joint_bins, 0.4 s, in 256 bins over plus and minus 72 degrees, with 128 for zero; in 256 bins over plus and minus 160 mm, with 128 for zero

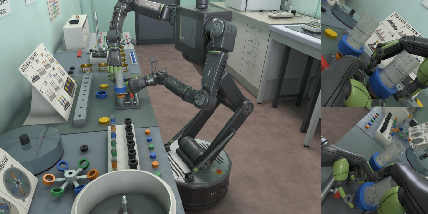R joints 109 37 -128 105 113 -26 -22, 461 -80 888, 1 0 -100, 32 95 0, 67, tips 15 6 125, 21 88 126, 4 88 125, -12 88 122, -27 89 109. L joints 21 15 -71 107 -48 -63 157, 452 -78 859, 61 -76 -22, -78 -63 1, 28, tips 15 -19 124, 15 -79 125, 6 -45 63, -10 -43 56, -22 -42 51. Torso joints 390. Base. Camera 822 1194 1409, -38 -80 -47, -90 43 1

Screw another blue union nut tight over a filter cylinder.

107 126 156 106 154 86 58 177 128 128 127 128 128 128 128 128 128 128 128 128 128 128 128 128 128 128 128 128 128 128 34 128 128 128 128 128 128 128 128 128 128 128 128 128 128 128 127 128 128 128
